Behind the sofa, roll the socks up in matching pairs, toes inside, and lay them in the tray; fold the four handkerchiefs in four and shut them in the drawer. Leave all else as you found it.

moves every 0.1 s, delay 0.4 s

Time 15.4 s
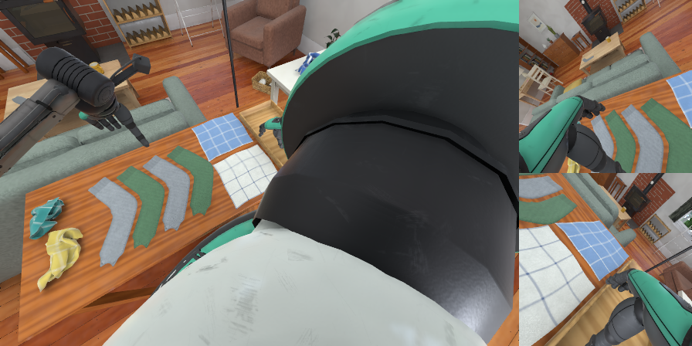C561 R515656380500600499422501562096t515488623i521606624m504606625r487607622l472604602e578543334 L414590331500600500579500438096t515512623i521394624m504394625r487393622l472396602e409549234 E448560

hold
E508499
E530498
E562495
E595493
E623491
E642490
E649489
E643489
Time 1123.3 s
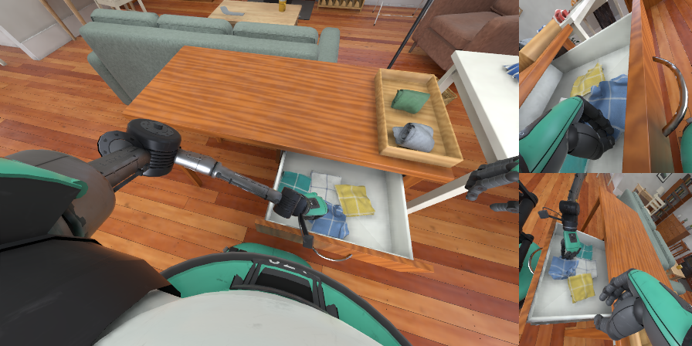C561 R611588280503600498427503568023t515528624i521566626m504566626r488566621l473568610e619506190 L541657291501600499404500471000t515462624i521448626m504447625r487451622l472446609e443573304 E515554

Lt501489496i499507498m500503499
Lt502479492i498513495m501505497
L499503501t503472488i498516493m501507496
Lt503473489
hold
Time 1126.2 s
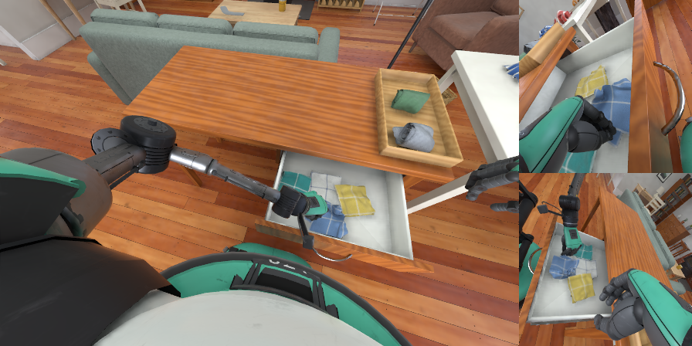C561 R611588280503600498427503568023t515528624i521566626m504566626r488566621l473568610e618506190 L540652290500600500405500470000t515454624i523449626m504452625r487451621l472450609e441571305 E515554

L501500499500501500500m499498501
L504498495500503500500t500506501i501496501m499492502r500494501l499495501
L506496492500505500500t500519502i501487502m499481504r500489501l499488501
L507496490500506500500t500523501i500477501m499476502r500479500l500480500
L508497490500506500500t500522500m500486499l501482499
L508498492500506500500i499488498m501489498
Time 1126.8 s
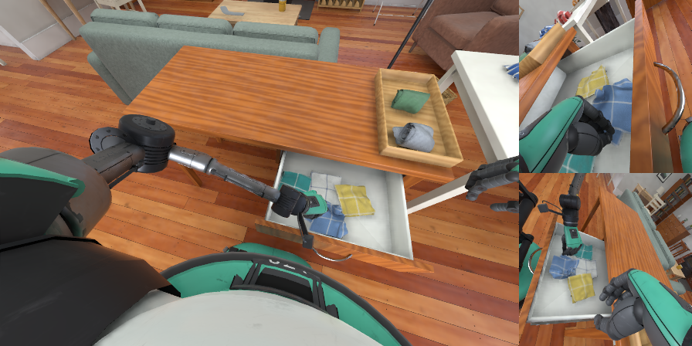C561 R611588280503600498427503568023t515528624i521566626m504566626r488566621l473568610e618506190 L540652290500600500404500471000t514455623i522448626m504452624r487449621l472447609e441571305 E515554

L507499493500506500500t500506500m501495499r500494500l501494500
L506499493500506500500
L505500494500506500500t501500500l500499500
L505503495500506500500i499500500
L505505495500505500500t501499500i499501500m501501500e510497502
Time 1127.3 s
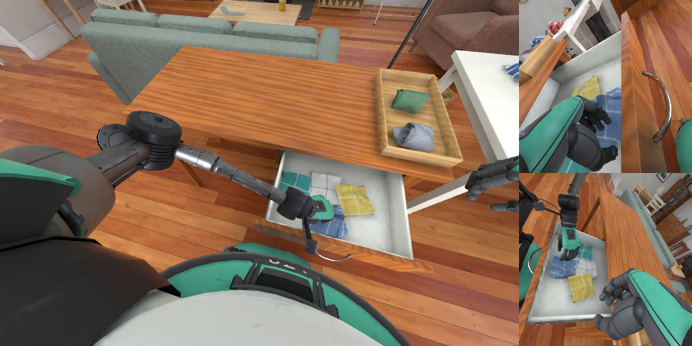C561 R611588280503600498427503568023t515528624i521566626m504566626r488566621l473568610e618506190 L544651286500600500402500481037t514480624i522426627m503429626r487428621l472425609e445569306 E515554

L505509496500504500500
L504510496500504500500
L502507498
hold
hold
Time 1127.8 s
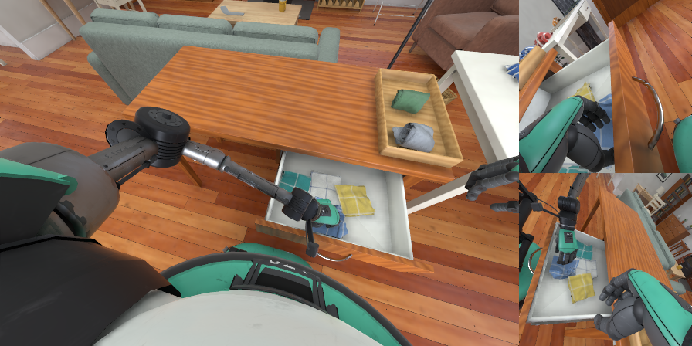C561 R611588280503600498427503568023t515528624i521566626m504566626r488566621l473568610e619506190 L546651283500600500400500490041t515481624i521425625m503425626r487425622l472423609e450568307 E515554

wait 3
L500501500
L500502500
L500503499
L500503500
L500503500
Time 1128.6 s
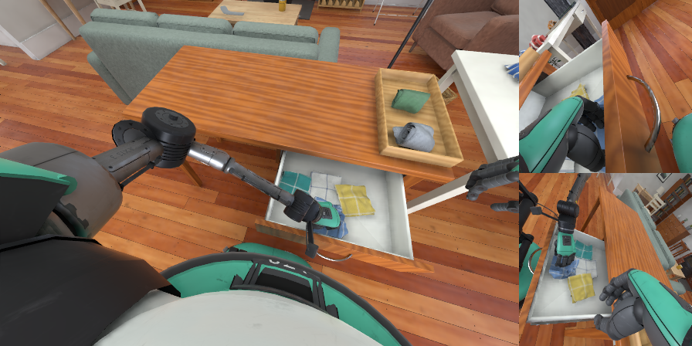C561 R611588280503600498427503568023t515528624i521566626m504566626r488566621l473568610e618506190 L548654282500600501400500495040t515481624i521426625m504426626r487425622l472423609e452568307 E515554

L500503500
hold
hold
hold
Lm499499499
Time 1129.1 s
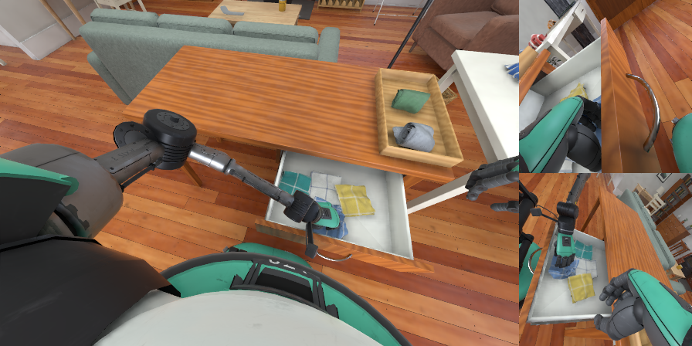C561 R611588280503600498427503568023t515528624i521566626m504566626r488566621l473568610e618506190 L548656282500600501400500495040t515481624i521426625m504426626r487425622l472423609e452569306 E515554

Lt500498500i500503500m499503499r500503500l500503500
Lt500496500i500505500m500505500r500505500l500505500
Lt500496500i500505500r500505500l500505500
L500502500t500496500i500505500m500504500r500505500l500505500
Lt500496500i500505500m500505500r500505500l500505500
L499502500t500496500i500505500m500505500r500505500l500505500
Lt500496500i500505500m500505500r500505500l500505500
L499503500t500496500i500506500m500505500r500505500l500505500
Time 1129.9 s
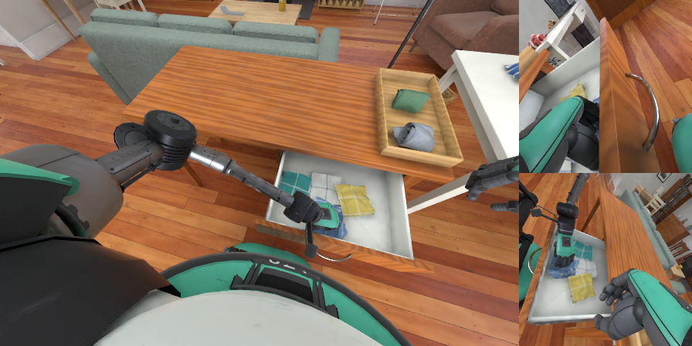C561 R611588280503600498427503568023t515528624i521566626m504566626r488566621l473568610e618506190 L548656282500600501400500495034t515478624i521429625m504429625r487428622l472427609e452570306 E515554

Lt500496500i500506500m500505500r500505500l500505500
Lt500496500i500506500m500505500r500505500l500505500
Lt500496500i500506500m500505500r500505500l500505500
Lt500496500i500506500m500505500r500505500l501505500
Lt500495500i500506500m500505500r500505500l501505500
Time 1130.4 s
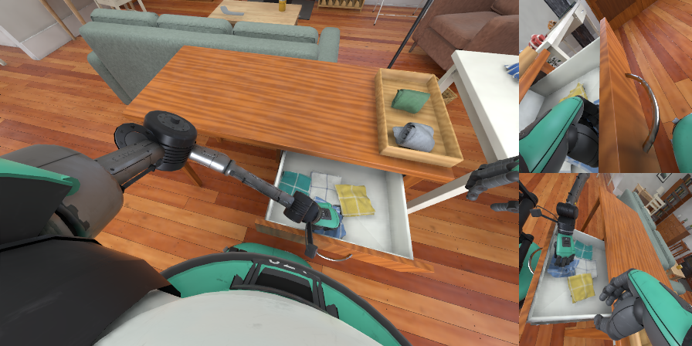C561 R611588280503600498427503568023t515528624i521566626m504566626r488566621l473568610e618506190 L548657282500600501400500495021t515472624i521436626m504437625r487437622l472435609e452570306 E515554

Lt500495500i500506500m500505500r500506500l500505500
Lt500495500i500507499m500505500r500506500l500505500
Lt500495500i500507499m500505500r500506500l500505500
Lt500495500i500506498m500505500r500505500l500505500
Lt500494500m500505500l500504500
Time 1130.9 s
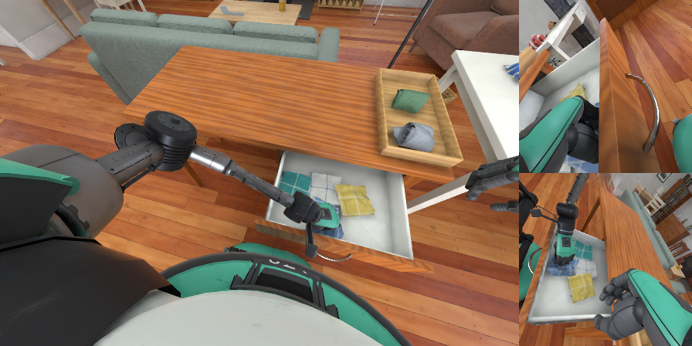C561 R611588280503600498427503568023t515528624i521566626m504566626r488566621l473568610e618506190 L548656282500600500400500495007t515466624i521444626m504444625r487444622l473443609e452570306 E515554

Lt500495499i500502499m500501499
Lt501486495i499507497m500504498
Lt502476491i499511495m501506497
Lt503470487i498514493m501508496
hold
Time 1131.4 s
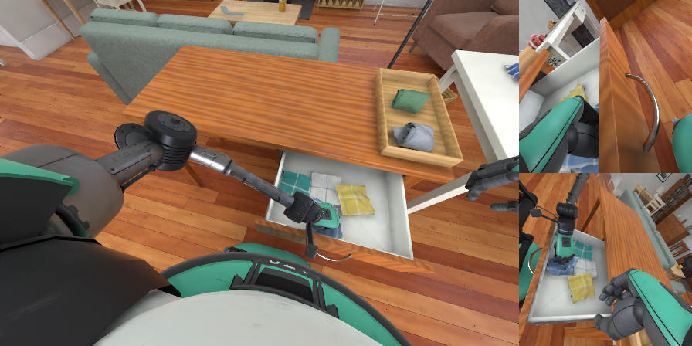C561 R611588280503600498427503568023t515528624i521566626m504566626r488566621l473568610e618506190 L548656282500600501400500495000t515463626i521451625m504451626r487452622l472450609e452570306 E515554

Li497513494
hold
L500502500499500500500t505474489
hold
L499503501
